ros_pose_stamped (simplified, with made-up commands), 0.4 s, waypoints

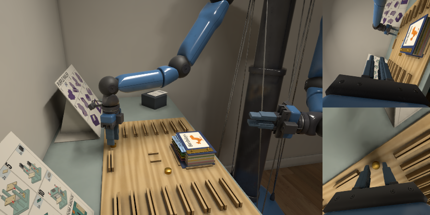R 535 -480 44, 0 0 -100, -95 -31 0, 36. L 439 18 210, 41 -91 4, -10 -8 -99, 16. Base. Camera 1136 71 489, -82 -45 -36, -49 87 1
right_pose: {position: {x: 0.5354, y: -0.4801, z: 0.0442}, orientation: {x: -0.808, y: 0.589, z: 0.001, w: 0.000}}
right_gripper: {position: 0.0359}
left_pose: {position: {x: 0.4389, y: 0.0181, z: 0.2097}, orientation: {x: -0.189, y: 0.668, z: -0.712, w: 0.108}}
left_gripper: {position: 0.0163}
base: {forward: 0.0000, left: 0.0000, turn_left: 0.000}

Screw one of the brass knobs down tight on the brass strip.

right_pose: {position: {x: 0.5356, y: -0.4802, z: 0.0269}, orientation: {x: -0.792, y: 0.610, z: 0.001, w: 0.000}}
left_pose: {position: {x: 0.4388, y: 0.0182, z: 0.2098}, orientation: {x: -0.189, y: 0.668, z: -0.712, w: 0.108}}
